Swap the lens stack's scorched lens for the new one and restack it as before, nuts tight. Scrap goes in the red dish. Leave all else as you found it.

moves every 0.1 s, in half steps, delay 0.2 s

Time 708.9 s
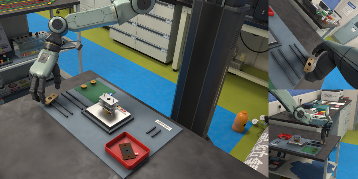C534 R426648460500600500462500408084t519504649i531607650m508607650r487548579e512565512

R501518498t500501500i500498500m500498500
R501532496t500505500i500495500m500495500
R501526498i500495500
R500516500t500504500i500495500m500495500
Rt500504500i500495500m500495500
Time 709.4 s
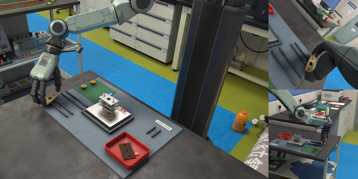C534 R426652459500600500462500408080t519506649i531605650m508605650r487548579e510563511

R500500500t500504500i500495500m500495500
Rt500504500i500495500m500495500
Rt500502500i500499500m500499500
Rt500508500i500497500m500497499r500500498
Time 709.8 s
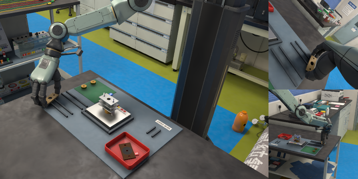C534 R426654459500600500462500408070t520510649i531599650m508599650r487548579e509562511

Rt500514500i499495500m500495499r500500496
Rt501515499i499494500m500494499
Rt501515499i499492500m500493499r500500496
Rm499492499r500500497
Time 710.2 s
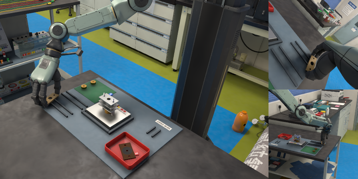C534 R426654459500600500462500408068t519512649i531598650m508598650r487548576e509562511

R500498500i500492499r500500497
R500488500500498500500r500501497
R502476499
R510456497500494500500m500493499r500501497
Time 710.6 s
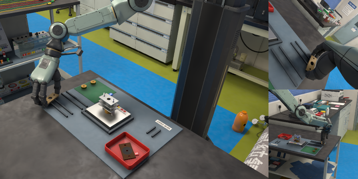C534 R426654459500600500462500408067t520512649i530598650m508598650r487548573e509562511

R519442495500490500500
R532434489500482500500r500501498
R557432482500468500500
R578436476499456498500r500502499
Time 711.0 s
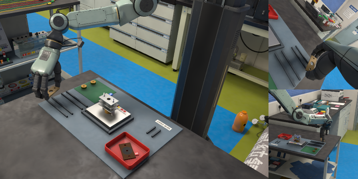C534 R429643458499600500468500405067t520512649i531598650m508598650r487550569e514567512

R590446473501450498500
R594456472501446498500
R595466469499444498500
R595474469499444498500
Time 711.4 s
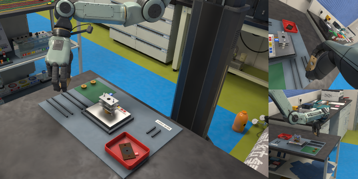C534 R447630453499600500500500400067t520512649i531598650m508598650r487552568e522572512

R597478469501444496500
R600484470501444496500
R600492470501442498500
R592502472501448498500
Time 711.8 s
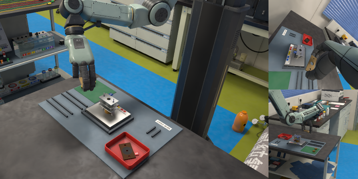C534 R468624447499600500541500409067t520512649i531598650m508598650r487552568e528575509

R574514475499458498500
R551524484499470496500
R523528494
R506526498499496498500
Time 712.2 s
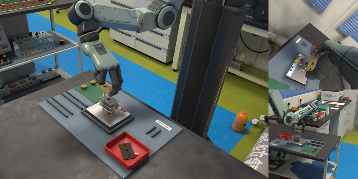C534 R484625442499600500569501427067t520512649i531598650m508598650r487552568e533576505

R500520500
R499512498
hold
R500500500
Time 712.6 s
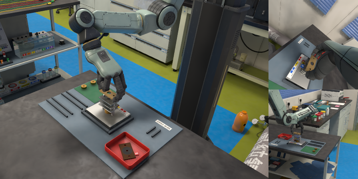C534 R488631441500600500573500432067t520512649i531598650m508598650r487552568e534577504

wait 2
R500502500
R500506500502500499500
R500510500
R500512500
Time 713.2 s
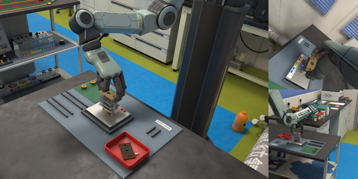C534 R487631441500600500573500432067t520512649i531598650m508598650r487552568e534576504

R500508500
hold
hold
R500506500
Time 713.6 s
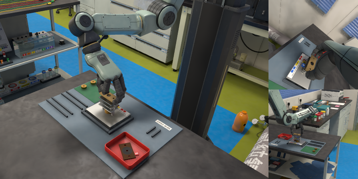C534 R487633441500600501573500432067t520512649i531598650m508598650r487552568e534576504

R500512500
R500512500
R500508500
hold
